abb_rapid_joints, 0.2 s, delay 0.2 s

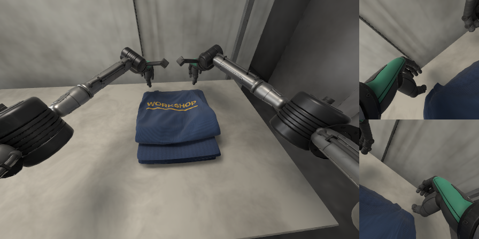R joints 83 19 -64 50 42 -48 30, 786 -147 102, 23 1 -97, 97 7 23, 36, tips 15 21 124, 21 72 126, 4 72 125, -12 73 122, -28 74 110. L joints 85 8 -68 41 40 -47 34, 788 62 97, 23 -2 -97, -97 10 -24, 36, tips 15 -21 124, 21 -72 126, 4 -72 125, -13 -73 121, -27 -74 109. Torso joints 210. Base. Head -6 36. Camera 159 -9 460, 70 -8 -71, -10 -99 2
T_ROB_R: MoveAbsJ [82.7,19.0,-64.1,49.7,41.8,-48.4,30.0], vmax, fine, tool0;
T_ROB_R: g_MoveTo 35.5;
T_ROB_R: Set_thumb [15.3,21.5,124.3];
T_ROB_R: Set_index [21.3,72.1,125.6];
T_ROB_R: Set_middle [4.0,71.9,125.4];
T_ROB_R: Set_ring [-12.3,72.5,121.7];
T_ROB_R: Set_little [-27.7,74.0,109.5];
T_ROB_L: MoveAbsJ [85.2,7.5,-67.8,40.6,39.9,-46.8,33.6], vmax, fine, tool0;
T_ROB_L: g_MoveTo 36.1;
T_ROB_L: Set_thumb [15.2,-21.2,124.3];
T_ROB_L: Set_index [20.9,-72.3,125.5];
T_ROB_L: Set_middle [3.9,-72.2,125.4];
T_ROB_L: Set_ring [-12.7,-72.7,121.4];
T_ROB_L: Set_little [-27.4,-74.0,109.5];
Set_torso [210.1];
Set_base [0.0,0.0,0.0];
Set_head [-6.0,36.0];

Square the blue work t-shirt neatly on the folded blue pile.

T_ROB_R: MoveAbsJ [84.3,20.8,-63.0,53.8,42.2,-52.5,30.3], vmax, fine, tool0;
T_ROB_R: g_MoveTo 35.3;
T_ROB_R: Set_thumb [15.3,21.7,124.3];
T_ROB_R: Set_index [20.7,72.6,125.5];
T_ROB_R: Set_ring [-12.3,72.8,121.1];
T_ROB_R: Set_little [-27.7,74.2,109.5];
T_ROB_L: MoveAbsJ [86.6,9.9,-66.6,46.1,40.0,-51.2,34.4], vmax, fine, tool0;
T_ROB_L: g_MoveTo 36.4;
T_ROB_L: Set_thumb [15.2,-21.3,124.3];
T_ROB_L: Set_index [20.7,-72.7,125.1];
T_ROB_L: Set_middle [3.7,-72.6,125.8];
T_ROB_L: Set_ring [-12.7,-72.7,121.3];
T_ROB_L: Set_little [-27.4,-74.2,109.5];
Set_base [0.2,0.0,0.0];
